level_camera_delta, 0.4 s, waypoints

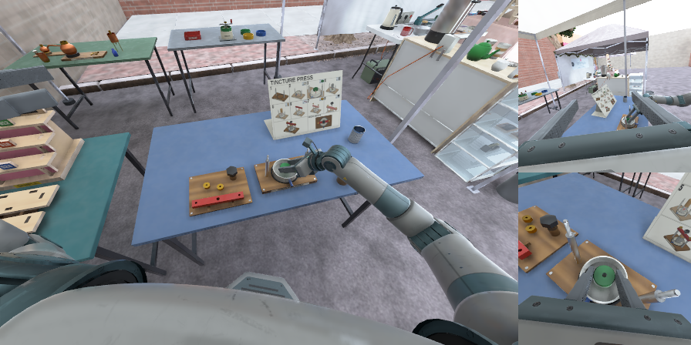R 121 598 494, -47 73 49, 72 0 69, 51. L -381 148 306, 76 7 64, 65 -5 -76, 128. Base. Camera 663, 0 79 61, 100 0 0

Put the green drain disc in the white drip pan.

R501520500500500500494 L500500500500500500500
